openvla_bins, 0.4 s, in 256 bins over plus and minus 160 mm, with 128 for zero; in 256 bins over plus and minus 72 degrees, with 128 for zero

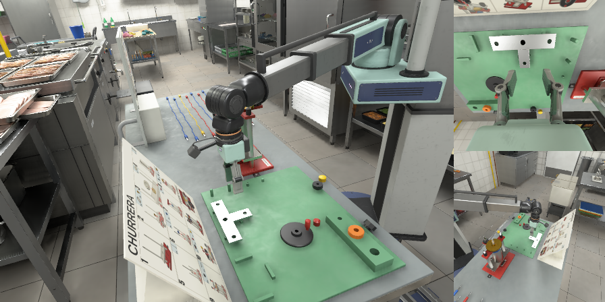R 19 84 748, 10 87 49, -33 -44 84, 50. Base. Camera 568, -9 -87 -49

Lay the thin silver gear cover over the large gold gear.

131 159 140 129 127 128 134 128 128 128
